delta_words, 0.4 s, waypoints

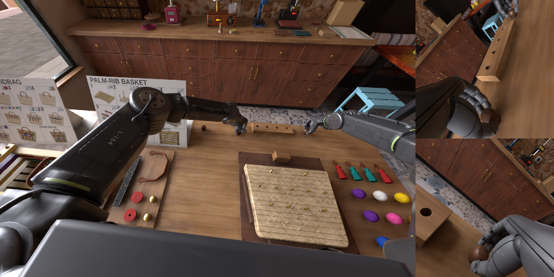R 510 547 458, 0 100 0, 20 0 98, 21, tips 13 22 105, 19 55 106, 3 55 105, -11 48 103, -23 49 92. L 160 545 452, 0 100 0, -72 0 -70, 21, tips 13 -22 104, 18 -56 105, 3 -56 105, -11 -50 102, -24 -51 92. Base. Camera 570, 0 80 60, 100 0 0

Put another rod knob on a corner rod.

R left 20 up 43 near 11 tipaway 0 close 14t502513497i499489497m500498499r500500500l500500500 L left 20 up 44 near 6 close 14t501490498i500507498m500504499r500500500l500500500 B500500500
